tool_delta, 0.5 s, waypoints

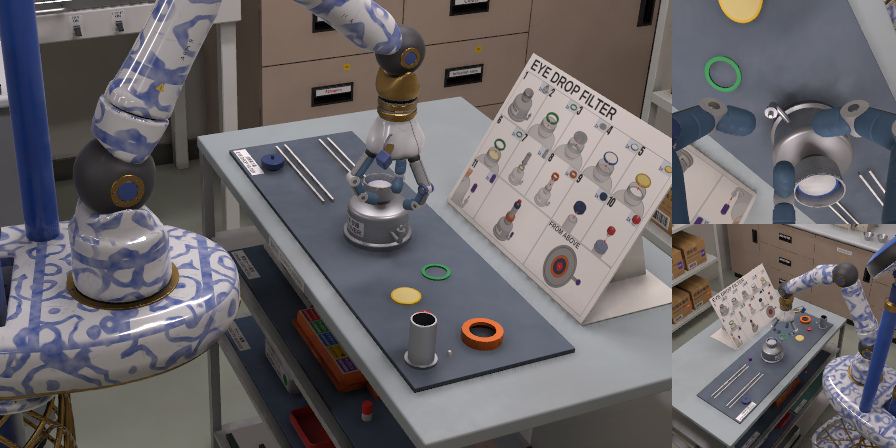R 108 830 1551, 0 100 0, -72 0 69, 46, tips 0 -31 133, 27 16 132, -27 16 133. Base. Camera 949, 1 49 87, 100 -2 0

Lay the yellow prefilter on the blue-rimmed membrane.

R561414580500500500501t500500500i500500500m500500500 B500500500
